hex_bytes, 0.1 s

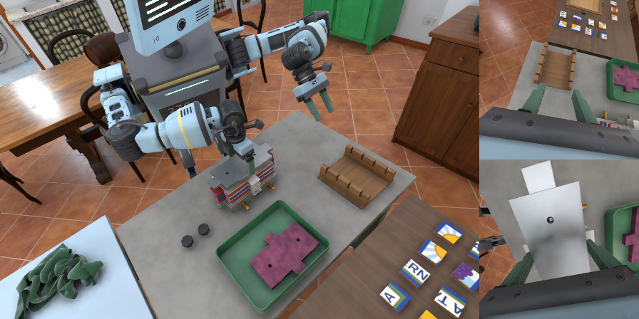R -90 672 597, 0 100 -2, 61 -1 -79, 100. L 203 584 707, 39 76 -51, -79 0 -61, 52. Base. Camera 810, -11 73 67, 99 14 0

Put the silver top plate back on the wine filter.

7FF80482E8008008002F7800800800800800800873800800800
